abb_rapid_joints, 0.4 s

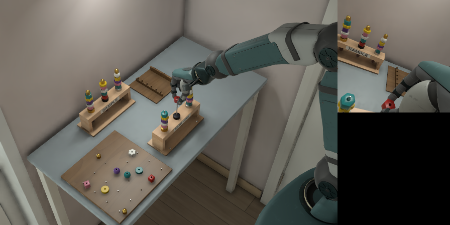R joints -4 13 122 7 18, 571 62 163, 3 18 -98, 99 -17 0, 6, tips 15 33 125, 15 63 126, 6 44 68. Torso joints 581. Base. Camera -91 673 1090, 51 -44 -74, -64 -76 2
MoveAbsJ [-4.1,12.9,121.7,7.2,17.6], vmax, fine, tool0;
g_MoveTo 5.9;
Set_thumb [15.4,32.6,124.5];
Set_index [15.3,63.0,126.0];
Set_middle [6.3,44.0,67.8];
Set_torso [581.4];
Set_base [0.0,0.0,0.0];

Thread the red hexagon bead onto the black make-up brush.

MoveAbsJ [-4.7,18.6,122.4,1.5,9.9], vmax, fine, tool0;
g_MoveTo 0.0;
Set_thumb [15.4,39.2,122.9];
Set_index [16.2,56.5,124.4];
Set_middle [6.2,44.0,68.4];
Set_base [-0.3,0.0,0.0];
